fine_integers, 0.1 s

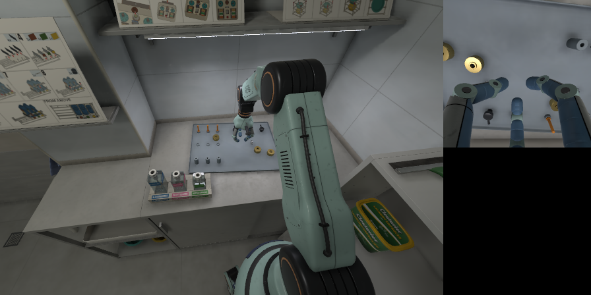R 563 -135 939, -2 1 -100, 69 72 0, 30, tips 0 -23 146, 20 12 147, -20 12 147. Base. Camera 41 182 1561, 61 -24 -76, -37 -93 0
56289,-13498,93858,-11599,-28985,-86,3000,0,-2275,14618,2036,1152,14664,-1975,1152,14654,0,0,0

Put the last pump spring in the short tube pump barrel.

58056,-18796,91332,-12884,-28548,-48,3007,0,-2284,14617,2041,1164,14660,-1945,1197,14650,-9,20,1
